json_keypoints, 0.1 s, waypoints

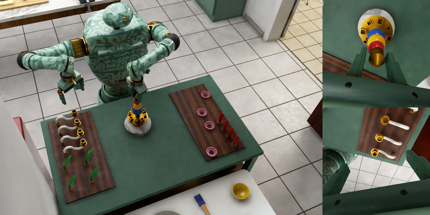R 443 -336 302, 1 -1 -100, 50 -86 1, 110. L 525 -29 247, 0 1 -100, 95 30 0, 36. Base. Camera 1548 -370 1509, -57 27 -78, 38 92 4
{"right": {"points": [442.2, -335.1, 422.0, 410.1, -279.8, 301.4, 475.5, -392.2, 302.6]}, "left": {"points": [524.7, -29.7, 367.2, 551.7, -20.4, 247.3, 497.9, -37.3, 247.1]}, "base": [0.0, 0.0, 0.000]}

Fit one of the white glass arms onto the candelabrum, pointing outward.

{"right": {"points": [441.6, -335.5, 421.6, 410.2, -279.5, 301.1, 475.5, -391.9, 302.0]}, "left": {"points": [524.9, -30.1, 367.3, 532.3, -22.6, 247.4, 516.8, -35.8, 247.3]}, "base": [0.1, 0.0, 0.000]}
